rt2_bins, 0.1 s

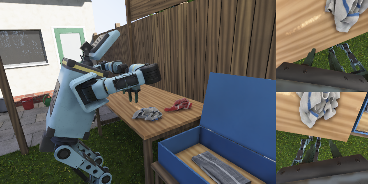R 372 -127 390, 1 0 -100, 38 -92 1, 45. L 415 120 398, -1 1 -100, -63 -78 0, 43. Base. Camera -129 -1114 776, 46 84 -28, 87 -50 -6

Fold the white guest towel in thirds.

0 128 130 124 128 128 133 150 133 127 125 128 128 115 156 128 128 128
